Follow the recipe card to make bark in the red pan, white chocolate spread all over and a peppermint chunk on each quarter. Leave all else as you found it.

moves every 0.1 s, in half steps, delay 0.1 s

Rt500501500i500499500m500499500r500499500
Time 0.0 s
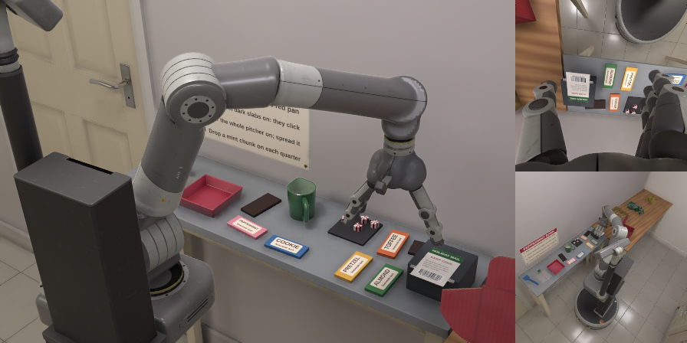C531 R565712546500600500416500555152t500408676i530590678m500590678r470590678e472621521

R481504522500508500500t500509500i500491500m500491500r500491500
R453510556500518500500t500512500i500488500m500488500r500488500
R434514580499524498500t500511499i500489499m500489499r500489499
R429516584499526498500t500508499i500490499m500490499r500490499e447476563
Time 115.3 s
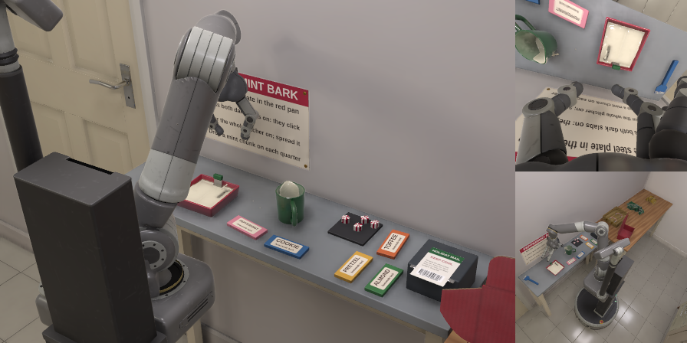C531 R478711657501600508408498540048t500457676i530624657m500528678r470623658e474622557

R576500457501500497500t500512500
R573500456t500502499m500495499r500501499
R575500455501500497500t500509497i500495504m500483495r500499501
R577500456t500502500i500501500m500499500r500502498
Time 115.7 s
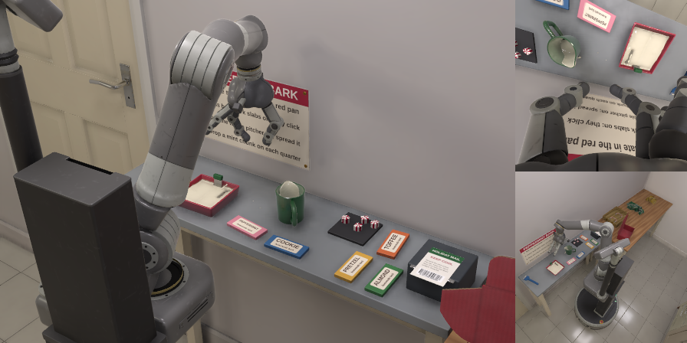C531 R495711647503600510408499540034t500467676i530624657m500524677r470623659e474620547

R577500454t500509499i500497502m500493498r500500499
R575502455502500499500t500502502i500502498m500509503r500502498e516504468
R575504455t500501501m500507502r500504496e518506468
R575510455501502497500r500505496e517508472
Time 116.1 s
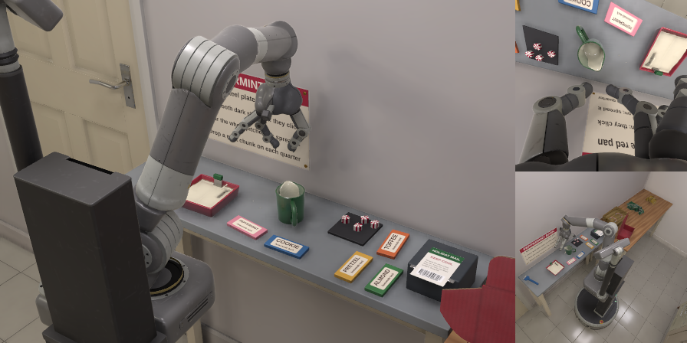C531 R512712637503599511408498540025t500473675i530623658m500521677r470620661e476621540

R574518457501502497500r500505496
R570528459501500497500
R570536459501500497500i500501500r500501499
R563546462501500497500r500501499
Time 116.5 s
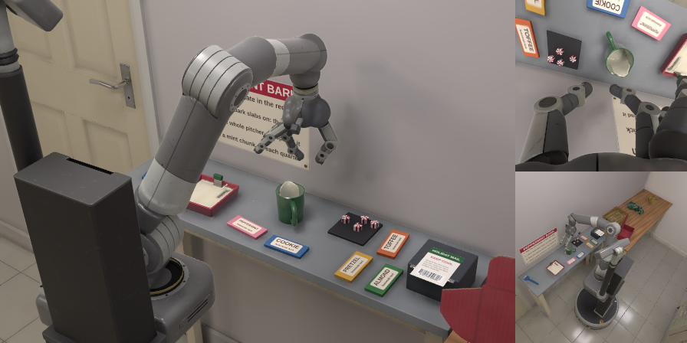C531 R528717627504599512408499540030t500472676i530624657m500525678r470624658e481623534

R559554463
R556558466503500497500
R553562470
R551564470
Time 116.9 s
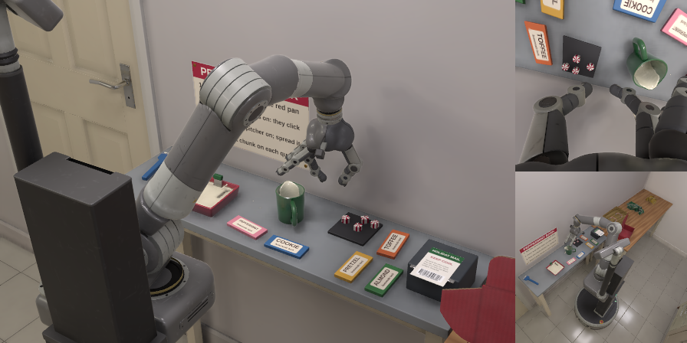C531 R541729620506599514408500540030t500472676i530625657m500526678r470623658e489628530

R549564471502500499500
R545556472503500497500e535530480
R537546478
R526532484
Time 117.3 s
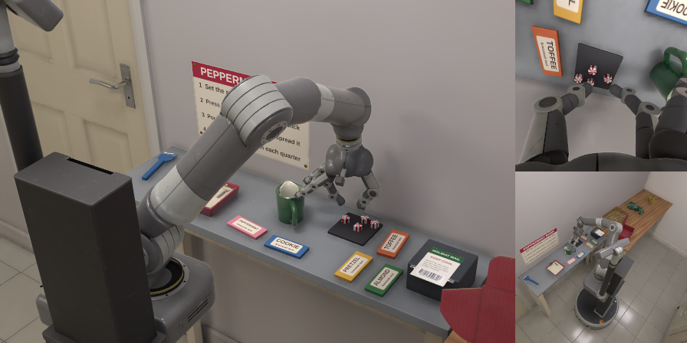C531 R552742613506599515408500540030t500472676i530625657m500526678r470623658e498635527

R516520492
R508510493
hold
R500500500
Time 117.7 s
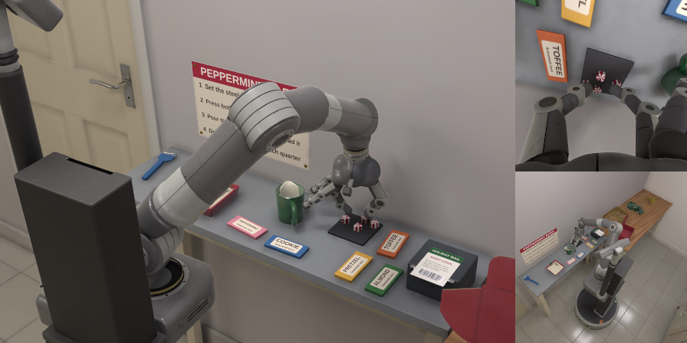C531 R555746611507599515408500540030t500472676i530625657m500526678r470623658e501638525

hold
hold
Rt500496501i500498501m500504501r500500499
Rt500482506i500490508m500519505r500493506
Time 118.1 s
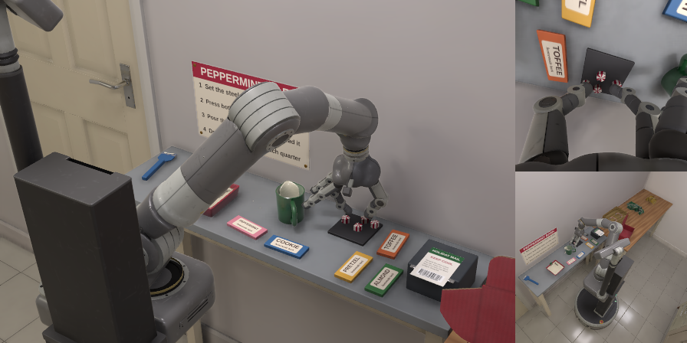C531 R555746611507599515408500540030t500472676i530625657m500526678r470623658e501638526

Rt500458506i500480514m500541505r500481513
Rt500443500i500472517m500548501r500480513
Rt500452495i500475514m500545495r500477512
Rm500528494r500484507
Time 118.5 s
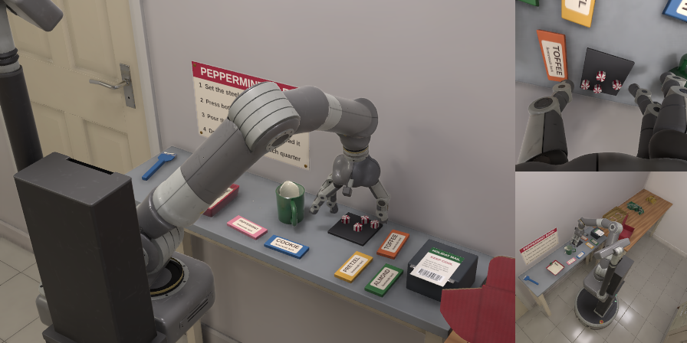C531 R555746611507599515408500540119t500428682i530601673m500570683r470603672e501638526

Rt500487495
Ri500498501
hold
R488484509t500506499i500491500m500492500r500491501
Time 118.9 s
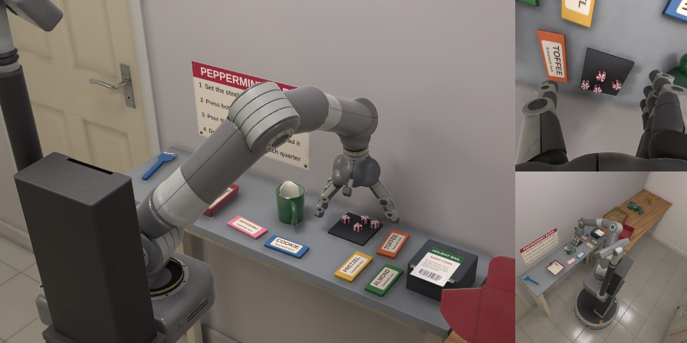C531 R555746611507599515408500540152t500409677i530591678m500590678r470591678e501638526

R463454522t500511500i500488500m500488500r500487501
R445434531498500501500t500511500i500489500m500489500r500488500
R442430533t500509499i500490499m500490499r500490499
R444432534497500503500t500507499i500490499m500489499r500490499
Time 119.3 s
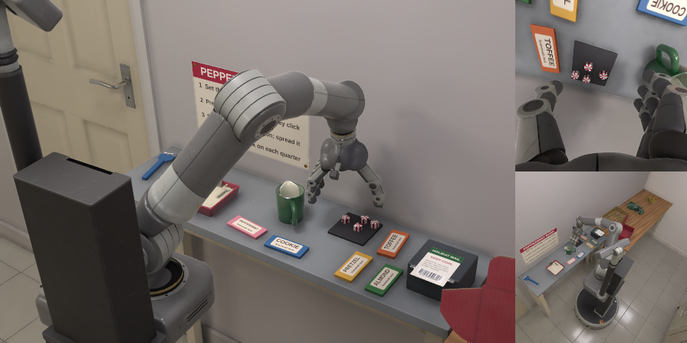C531 R547736616507599515408501540134t500420677i530578679m500577679r470577679e495633527

R444432534t500506500i500489500m500489500r500489500
R441436535t500506500i500488500m500488500r500488500
R437440537496500501500t500507500i500488500m500488500r500488500e466478517
R432448540t500508500i500488500m500488500r500488500
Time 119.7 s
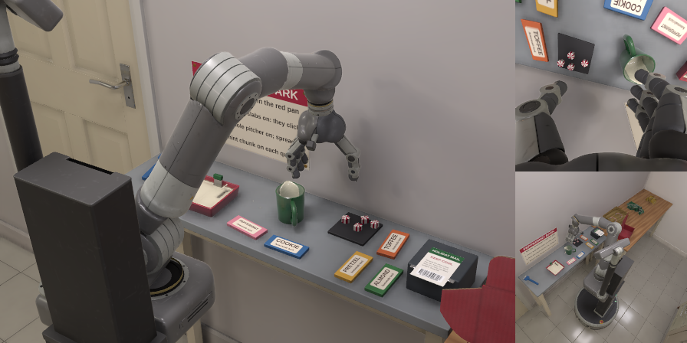C531 R534721624506599513408500540113t500427676i530563678m500563678r470563678e484626531

R430458546497500503500t500509499i500488500m500488500r500488500
R425468545t500509499i500488500m500488500r500488500
R421480547498498501500t500510500i500488500m500488500r500488500
R419490547498498501500t500511500i500488500m500488500r500488500
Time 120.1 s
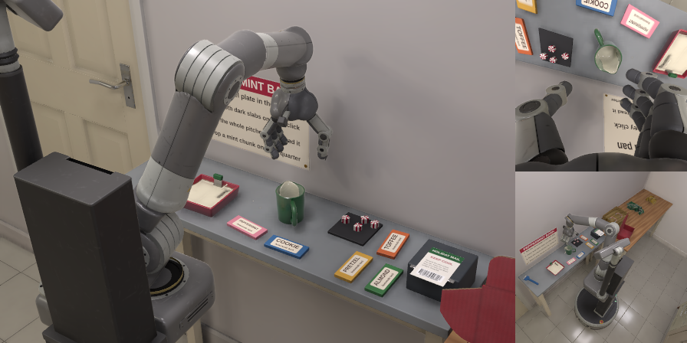C531 R518712634505599511408500540088t500437676i530549678m500548678r470548678e477621537

R418494550497500503500t500511500i500488500m500488500r500488500
R420498549t500511500i500488500m500488500r500488500
R419500547t500512500i500488500m500488500r500488500
R418500548498500501500t500512500i500488500m500488500r500488500
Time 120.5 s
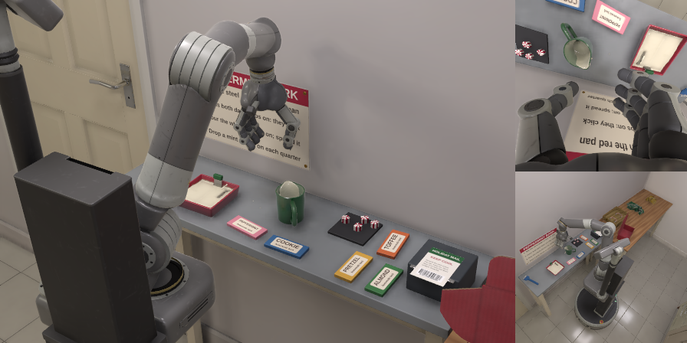C531 R499711645504599509408500540062t500449676i530534678m500534678r470534678e474620544

R418500548t500512500i500495500m500495500r500495500
R420500549499498503500t500512500i500495500m500496500r500496500e508510540
R419500547499498503500t500512500m500498500r500498500e512512544
R420500549t500512500e507512548
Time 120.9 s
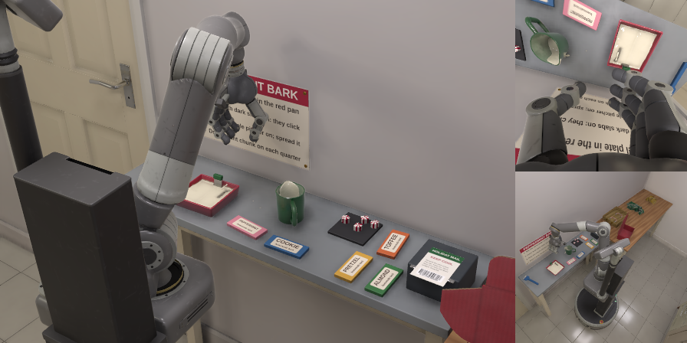C531 R481711656503600507408500539040t500462676i530526678m500526678r470526678e473621553

R418500550498500501500t500503499i500497499m500497499r500497499
R418500548t500509497i500494498m500494498r500494498
R418500548499500503500t500502500i500499500m500499500r500499500
R419504547499500503500t500508499i500498500m500498500r500498500
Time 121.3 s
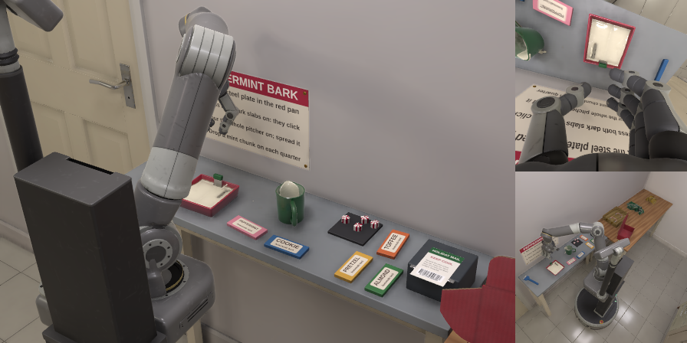C531 R462711667503600506408501539026t500472675i530521677m500521677r470521677e474624565

R420510549t500500501i500503501m500503501r500503501
R421518547499498503500t500502500i500501500m500501500r500500501
R423528546499498503500t500499501i500503501m500502501r500502501e498532569
R429540544498500501500e496536570
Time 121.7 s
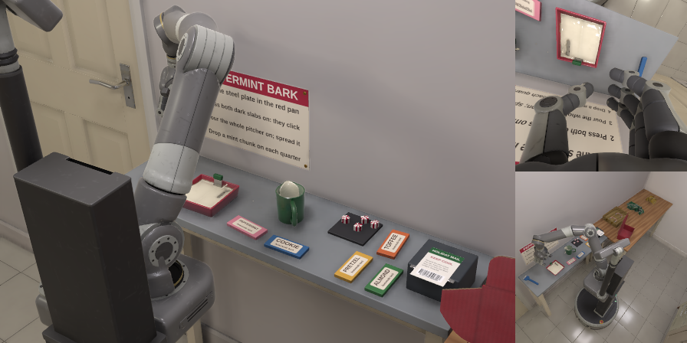C531 R445714677502600504408500539025t500475675i530523678m500523678r470523678e472628580

R432552540498500501500i500501500
R437560537
R442564534501500502500
R444568534499500503500
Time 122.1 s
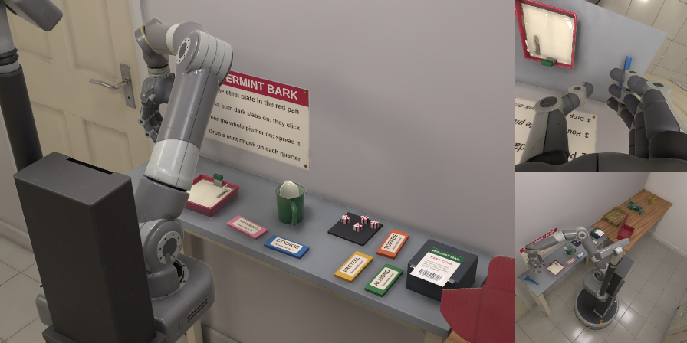C531 R430727686502600502408501539027t500474676i530524678m500524678r470523678e470637595

R446568533
R449564530501500502500
R456556525501500502500
R467544521501498502500
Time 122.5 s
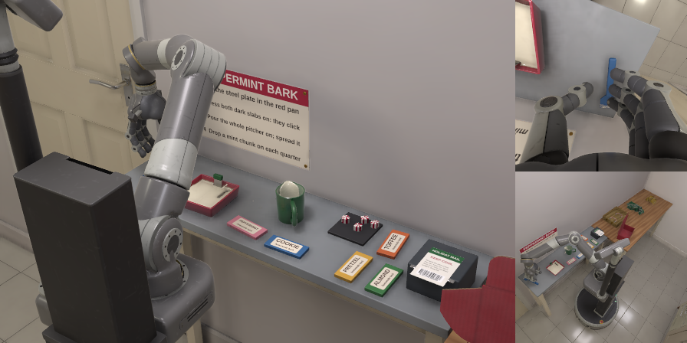C531 R418741693501600500408501539027t500474676i530524678m500524678r470523678e465647608

R478530515
R488516509e499516513
R494506502500500500500e503510507
hold
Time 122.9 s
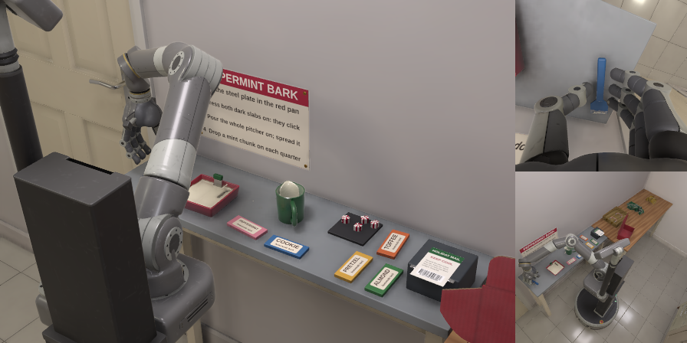C531 R413747696500600500408500538027t500474676i530524678m500524678r470523678e462652614

hold
hold
hold
R500524500
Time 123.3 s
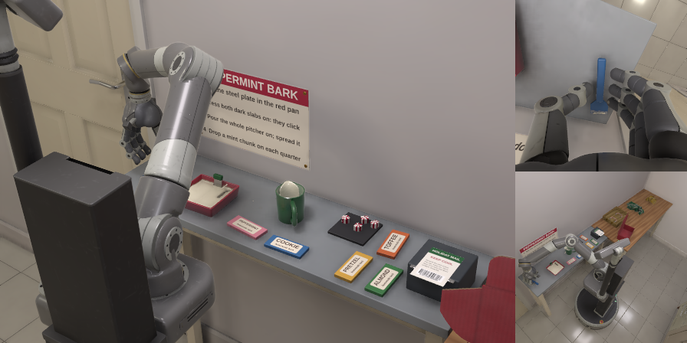C531 R413747696500600500408500538027t500474676i530524678m500524678r470523678e463653615

R500546500
R501544502
R500528500501500502500
R499520498501500504500
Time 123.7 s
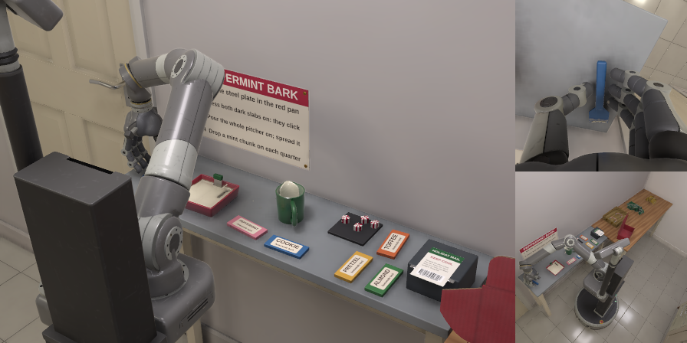C531 R413755696500600500408500538027t500474676i530524678m500524678r470523678e463656617

R502518499501500504500
R500510500501500504500
hold
R500502500
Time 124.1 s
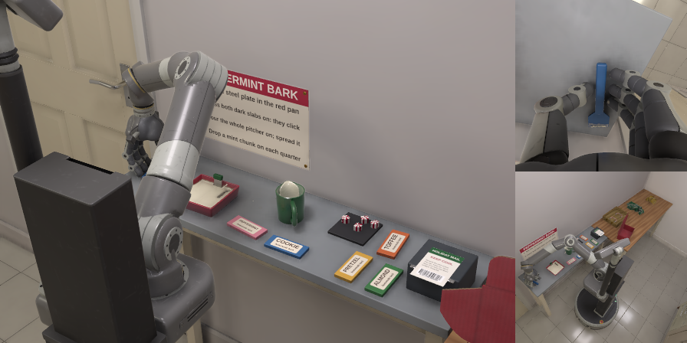C531 R413758696498600501408498539027t500474676i530524678m500524678r470523678e465657617

Rt500504500i500496500m500495500r500495500
Rt500505500m500494500r500494500
R500502500i500496500m500494500r500494500
Rt500505500i500495500m500494500r500494500
